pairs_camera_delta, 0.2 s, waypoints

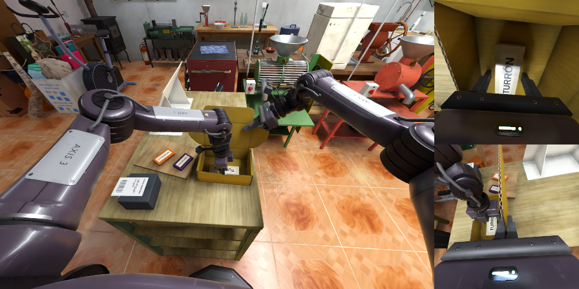R 118 -69 630, -76 42 50, 10 -68 72, 3. L 30 116 703, 11 70 71, 10 -72 69, 66. Base. Head 9 46. Camera 606, 0 -69 -72

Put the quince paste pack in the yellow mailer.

R: position x=+1 y=+0 z=+1 rotation rx=+0.1 ry=+0.0 rz=-0.1 grip=-3 | L: position x=+1 y=-15 z=-17 rotation rx=+0.1 ry=+0.0 rz=+0.0 | base forward=+0 left=+0 turn_left=+0.0
